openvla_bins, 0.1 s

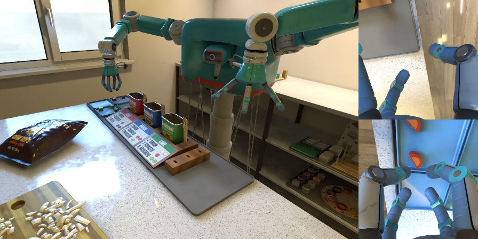R -355 -164 1210, -1 91 42, -8 42 -91, 30, tips 0 -22 123, 22 0 123, 0 22 123, -22 0 123. L 191 -39 658, -5 90 44, 33 -40 86, 40, tips 0 26 123, 95 0 110, 0 -26 123, -96 0 109. Base. Camera 449, 2 -91 -42

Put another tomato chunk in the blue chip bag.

130 136 134 128 135 131 63 128 127 128 128 128 128 128 129 128 128 128 128 128 128 128 128 128 128 80 128 128 128 128 128 128 128 128 128 128 128 128 128 128 128
